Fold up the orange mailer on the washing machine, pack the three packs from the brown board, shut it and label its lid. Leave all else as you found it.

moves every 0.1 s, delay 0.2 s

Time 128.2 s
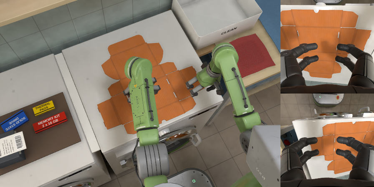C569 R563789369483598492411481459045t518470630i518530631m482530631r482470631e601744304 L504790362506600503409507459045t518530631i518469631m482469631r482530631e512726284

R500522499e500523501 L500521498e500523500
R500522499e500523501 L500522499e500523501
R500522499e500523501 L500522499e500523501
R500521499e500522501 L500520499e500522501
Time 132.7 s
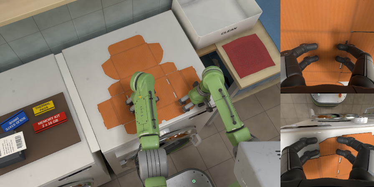C569 R560819363483598492411481459045t518470630i518530631m482530631r482469630e601770299 L504820363500600501409501459045t518530631i518470631m482470631r482530631e512750286

R496500500499500502500r500502501
R497497500498500504500r500504500
R498494500497500506500r500505500 Lr500505503
R498491501496500508500r500506499
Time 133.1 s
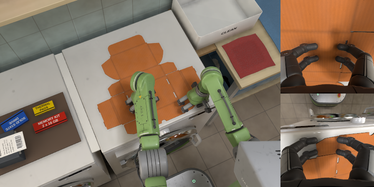C569 R558818362482598492411481459045t518470630i518530631m482530631r482466631e601770299 L504820363500600501409501459045t518531631i518470631m482470631r482530631e512750286

R498490501496500508500r500507499
R497490501496500508500r500508498
R497490501495499509500r500509498 Li500497502r500506503
R496490500495499509500r500510498 Lt500500502m500497501
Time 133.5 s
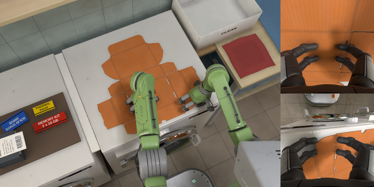C569 R558815362473596488413470461045t518470630i518530631m482530631r482465632e602769299 L504820363500600501409501459045t518531631i518470631m482470631r482530631e512750286

R495490500496500509500r500511497
R494490500496500509500
R495490500496500508500r500511498 Lm500497501
R498492501497499506500
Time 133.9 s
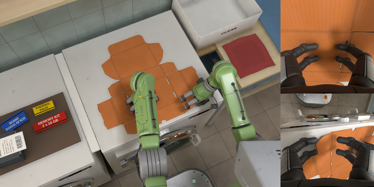C569 R557810361462591483417458463045t518470630i518530631m482530631r482466631e603767300 L504820363500600501409501459045t519531631i518470630m482470631r482530630e512750286

R501495503498499503500
R505502505500500498500r500499501 Li500496503m500497501
R506511505502500493500r500494501
R505519505504500490500
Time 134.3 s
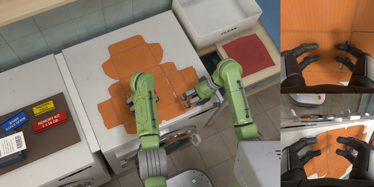C569 R557806361454587480421450464045t518470630i518530631m482530631r482476629e604765301 L504820363500600501409501459045t519531630i518470630m482470630r482530630e512750286

R503522505505500488500r500495501 Lr500507503
R498521504506500488500
R494517504505500489500 Lt499500503
R490511502504500491500 Lr500507504
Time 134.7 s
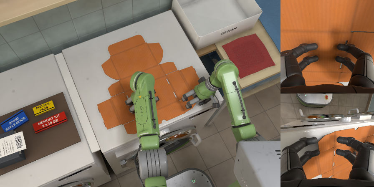C569 R560813363466593484416462462045t518470630i518530631m482530631r482471630e603768301 L504820363500600501409501459045t519531630i518470630m482469630r482530630e512750286

R487506499503500493500
R486500496502500496500
R486495496501500497500 Lt500500503i500496503
R487489496
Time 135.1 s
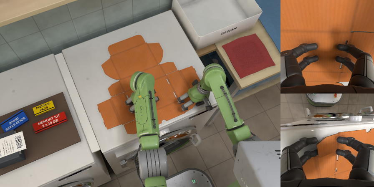C569 R557818363478597490412476460045t518470630i518530631m482530631r482470631e601769300 L504820363500600501409501459044t518530630i518470630m482469630r482530630e512750286

R486484496 Lr500508504
R483481494500500500500
R479483492e494496502
R474488491 Li500495503
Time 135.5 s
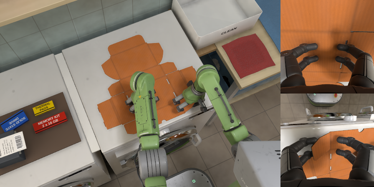C569 R552813361481598491411479459045t518469631i518530631m482530631r482469631e599767301 L504820363500600501409501459044t518530630i518470630m482469630r482530630e512750286

R471494490 Lt500501503
R471501489
R472509490 Lt501501503
R476517491t500501500 Lm500498502
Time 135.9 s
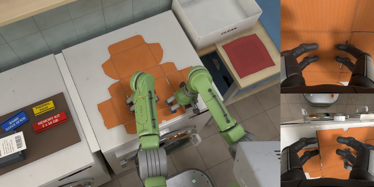C569 R542808356481598492411479459045t518469631i518530631m482530631r482469631e597766301 L504820363500600501409501459044t518530631i518470630m482469630r482530630e512751286

R480521493
R486519495
R492516498
R496509500 Li500495504
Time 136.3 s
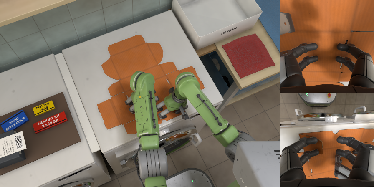C569 R532813352481598491411479459045t518470631i518530631m482530631r482469631e594768302 L504820363500600501409501459045t519530631i518469630m482469631r482531630e512751286

Lt500502503
R499505500t500499501
Lm500499501r500507504
Rr500499502
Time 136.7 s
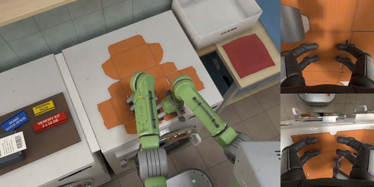C569 R530816351481598492411480459045t518470630i518530631m482530631r482470629e593769302 L504820363501600501409501459045t519530631i518470631m482469631r482531630e512751286

R500500501t500499502 Lt499501503
R501495501
R505485504 Li500494503
R510476507
R518473510t500501499 Lt500502503
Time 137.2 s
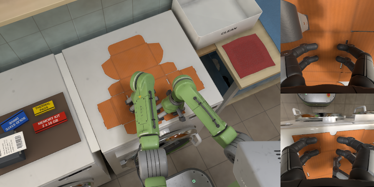C569 R531815351481598491411479459046t518469631i518530631m482530631r482469631e593768301 L504820363501600501409501459044t518530631i518470631m482469631r482531630e512751286

R524474513
R525477519r500500499
R522483527
R516491538 Lr500506504
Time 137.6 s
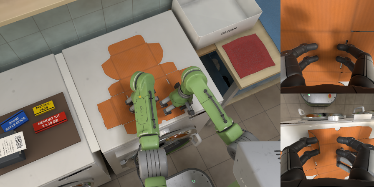C569 R539803355480598492411479459045t518470631i518530631m482530631r482469631e595764302 L504820363501600501409501459044t518530631i518470631m482469631r482531630e512751286

R509498547500500499500 Li500494503
R505502552
R503504554501500499500 Lt500503502m500499500
R502504555501500499500
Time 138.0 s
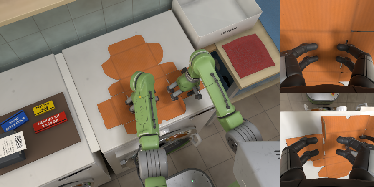C569 R545800371481598491411479459045t518470630i518530631m482530631r482469630e593760311 L504820363501600501409501459044t518530631i518470631m482469631r482531630e512751286

R501505554
R497511551 Li500493503
R493519548502501499500
R488526543
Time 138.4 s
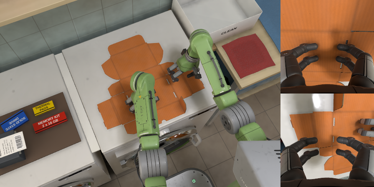C569 R546802393482598490411479459045t518470630i518530631m482530631r482469630e588756328 L504820363500600501409501459044t518530630i518470630m482469630r482531630e512751286

R484529539
R485526530 Lr500505505
R489519522 Lt501503503
R493512511
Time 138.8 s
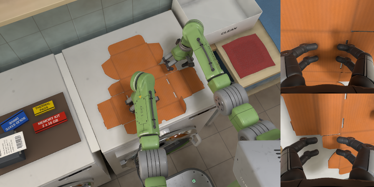C569 R542812410483598491411480460045t518470630i518530631m482530631r482469630e583751344 L504820363500600501409501459045t518530630i518470630m482469630r482531630e513751286

Li500493504m500500501
R498502501 Lt500503503
hold
hold
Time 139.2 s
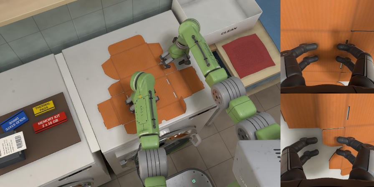C569 R539816414483598492411481460045t518470630i518530631m482530631r482469630e580748349 L504820363500600501409501459045t519530630i518469630m482469630r482531630e513751286

hold
R499501500
R499502500
R499505500 Lr500505505
R498507500
R497509500 Lt499504503
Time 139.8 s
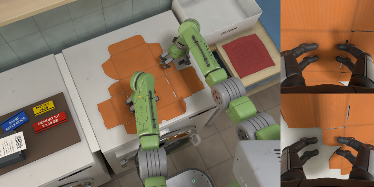C569 R539816414482598492411481460045t518470630i518530631m482530631r482469630e580748349 L504820363500600502409501459045t519530631i518469630m482469631r482531630e512751286

R496509500
R496506499
R494503499
R492503498r500500501
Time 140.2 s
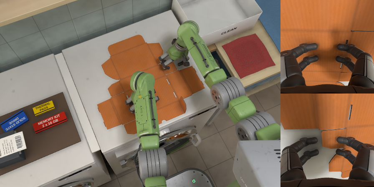C569 R539819414483598492411481460044t518470630i518530631m482530631r482469630e580749349 L504820363500600502409501459045t518530631i518469630m482469631r482531630e512751286

R492503497t500499501 Lm500501501r500504505
R492503496
R493503497 Li500494504
R495502498499500501500r500501501
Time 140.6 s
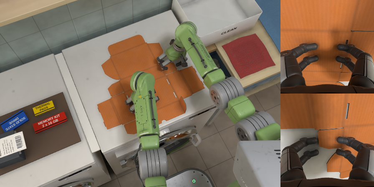C569 R536819414483598493410481460045t518470630i518530631m482530631r482469630e579748349 L504820363500600502409501459045t518530631i518469630m482469631r482531631e512751286

R496500498498500503500i500497499m500497499r500503499 Lt500503503
R497497499498500505500t500503500i500500499m500500499r500501500
R498494499497500506500i500501500m500501500e506503500 Li500493504
R498491499496500507500t500505498i500501500m500501500r500499500e507501501 Lt501503503
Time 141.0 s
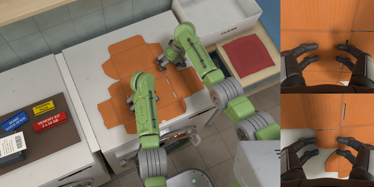C569 R535818413482598492411480459048t518466631i518530631m482530631r482470631e578748349 L504819363500600502409501459045t518531631i518470631m482470631r482531631e512751286

R497489500496500508500t500506499i500501501m500501501r500499500e507498503 Lm500501500r500503504
R497488500496500509500t500507498e508497503 Lm500500499
R496489499496500509500t500507498e507497503
R495489499496500509500t500507498e507497504
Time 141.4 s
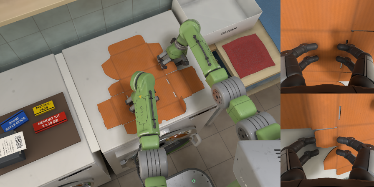C569 R535815413473595487413470460048t518466631i518530630m482530630r482470631e581748350 L504819363500600501409501459045t519531631i518470631m482470631r482531631e512751286

R494490498495501509500t500507498e506498504
R494490498495501509500
R496491499496500508500
R499492500498500506500t500504501 Lt499503502
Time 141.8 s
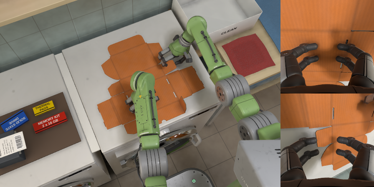C569 R534810412461591482418458462046t518469630i518531631m482531631r482470631e584747351 L504819363500600501409501459045t519531631i518470631m482470630r482531631e512750286

R503496502500500502500t500502501
R506505504501500496500t500497501 Lr500503503
R507513504503500492500t500495501 Lt500503502
R505520502505500489500
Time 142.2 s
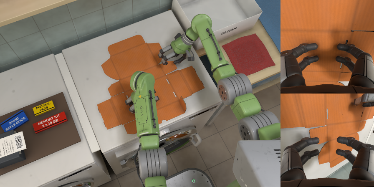C569 R534806412454587480421450464040t518474630i518531631m482531631r482470631e586747352 L504820363500600501409501459045t518531631i518469631m482470630r482531631e512751286

R503523499506500488500
R500520497505500488500 Lr500502504
R496515495505500489500
R491509494504500492500 Lt500502503
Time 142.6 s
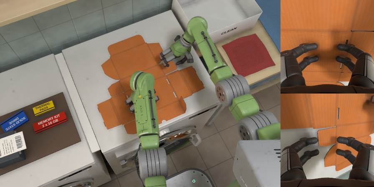C569 R537814413467593485415464461045t518470631i518531631m482531631r482470631e584748351 L504820363501600501409501459046t518531630i518469630m482470630r482531630e512750286

R488504493503500494500
R487497494502500496500
R486492494
R488487495500500499500
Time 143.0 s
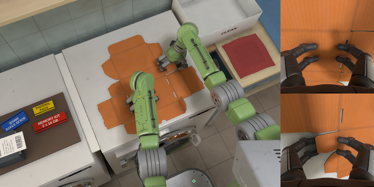C569 R535818411479597490412476459045t518469631i518531631m482531631r482470631e580751347 L504820363501600501409501459046t518530631i518469631m482470630r482531630e512750286

R485482494
R481481492
R477484491
R473490489
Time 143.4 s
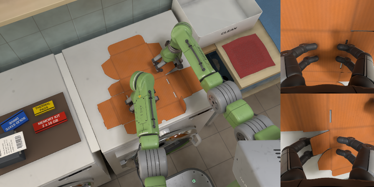C569 R529813408481598491411479459046t518469631i518531631m482531631r482469631e577750345 L504820363501600501409501459046t518530631i518469631m482470630r482531630e512750286

R472496488i500497499m500497499r500503499
R472504488t500503500i500494498m500494498r500506498 Li500495504
R474513489i500493498m500493498r500507498
R478520491t500504499i500494499m500494499r500507499
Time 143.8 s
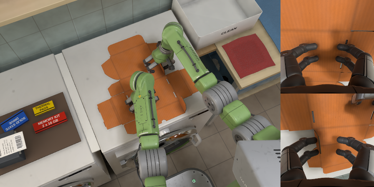C569 R519808403481598491411479459046t518469631i518531631m482531631r482469631e572747344 L504820363501600501409501459046t518530631i518469631m482470630r482531630e512750286

R483521494t500502499i500499500m500499500r500501500
R489518496t500498500i500506502m500506502r500494502
R494513498t500496501
Rt500496501r500495501 Lr500503504
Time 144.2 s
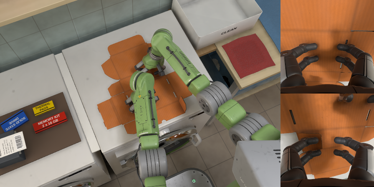C569 R510814399481598491411479459035t518473630i518524629m482524629r482476629e567747343 L504820363501600501409501459046t518530631i518469631m482470630r482531630e512750286

Rt500496501i500502500m500502500r500496501
Rt500497502 Lt501503502
Rr500496502
R501503500r500496502 Li500496503
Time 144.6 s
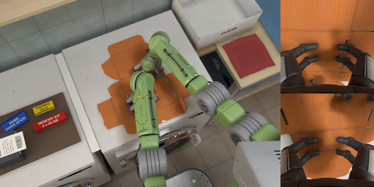C569 R508816399481598492411479459044t518470629i518530631m482530631r482472630e565746343 L504820363501600501409501459046t518530631i518469631m482470630r482531631e512750287

R503498501t500497503r500496502
R506490502r500496502
R510480505t500499501r500497501
R515473508t500502499r500501500 Lt500503503
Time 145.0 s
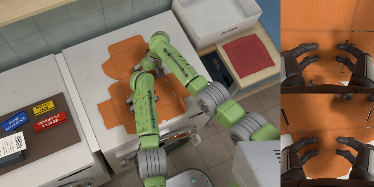C569 R509815399481598491411479459046t518468631i518530631m482530631r482469631e566747343 L504820363501600501409501459046t519530630i518469630m482470630r482531630e512751286

R523472511r500502499
R530474512 Lt499503503
R538479512500500499500
R544486509
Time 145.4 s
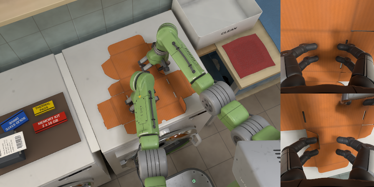C569 R516804402480598492411479459045t518469631i518530631m482530631r482469631e570746343 L504820363500600501409501459046t519531630i518469630m482470630r482531630e512751286

R549493506e524510496
R551501502500500498500e526515493
R551508498e525517489 Li500497504
R549515492e525520486
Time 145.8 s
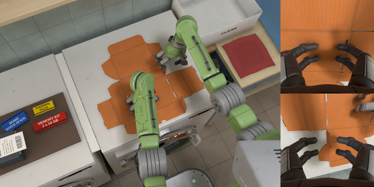C569 R535799405481598492411479459045t518469631i518530631m482530631r482469631e579748342 L504820363500600501409501459046t518531631i518469630m482470630r482531630e512751286

R546523486
R541528483
R535528484
R527525487
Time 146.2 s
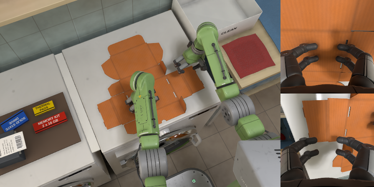C569 R556806401482598493411480459045t518469631i518530631m482530631r482469631e590756336 L504820363500600501409501458046t518531631i518469631m482470630r482531630e512750286

R516519492
R507512496
R502505499
R500502500 Lt500502502
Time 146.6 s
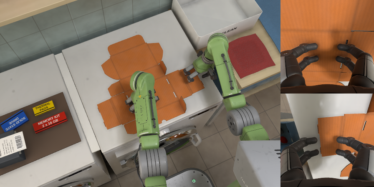C569 R566815397482598492411480459045t518469631i518530631m482530631r482469631e596764328 L504820363500600501409501458046t518531631i518469631m482470630r482531631e512750287

hold
hold
Li500496503
Lt500501502
R499501500
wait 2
Lr500502503
Lt501501502
hold
R499503500
R499506500 Lt500501503r500502504
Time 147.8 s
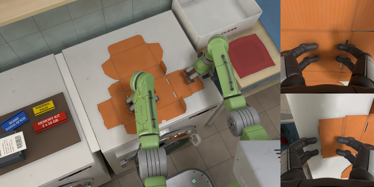C569 R566816396482598492411481459045t518469631i518530631m482530631r482469631e596765328 L504820363500600501409501459046t519531630i518469630m482470630r482531630e512750286

R498508501
R497509501
R495507500
R494505499
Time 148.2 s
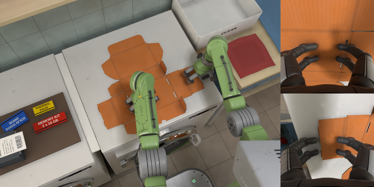C569 R566818396482598492411481459045t518469631i518530631m482530631r482469631e596765327 L504820363500600501409501459046t519530631i518469630m482470630r482531630e512750286

R493503498
R492503497 Li500497504
R493503497
R494502498499500501500 Lt499501503
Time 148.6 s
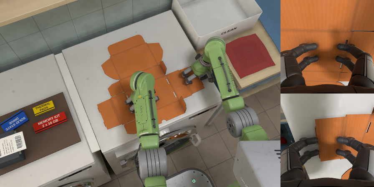C569 R564819396483598493411481459045t518470630i518530631m482530631r482470630e596766327 L504820363500600501409501459046t519530631i518469630m482470630r482531630e512750287

R495500498498500503500 Lt499501502i500497503
R496497499497500505500t500503500
R496494499496500507500t500504500r500503500
R496490499496500509500t500506499r500504499
